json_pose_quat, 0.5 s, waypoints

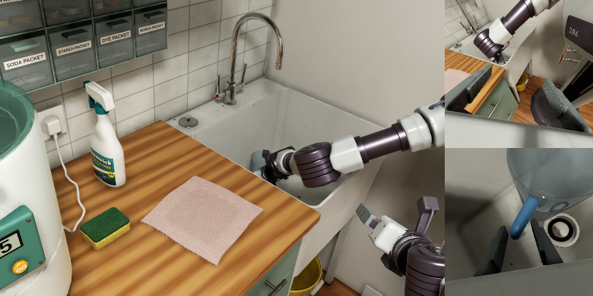R 465 -567 75, 23 -53 -82, -93 -38 -1, 45. L 330 46 502, -21 -86 -46, -85 39 -35, 104. Camera 715 572 1048, -8 -81 -58, -100 6 7
{"right": {"position": [0.465, -0.567, 0.075], "rotation": [0.162, 0.790, -0.534, 0.253], "gripper": 0.045}, "left": {"position": [0.330, 0.046, 0.502], "rotation": [0.335, 0.382, -0.764, 0.399], "gripper": 0.104}}

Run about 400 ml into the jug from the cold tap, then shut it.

{"right": {"position": [0.452, -0.562, 0.182], "rotation": [0.160, 0.807, -0.495, 0.282]}, "left": {"rotation": [0.335, 0.381, -0.764, 0.399]}}
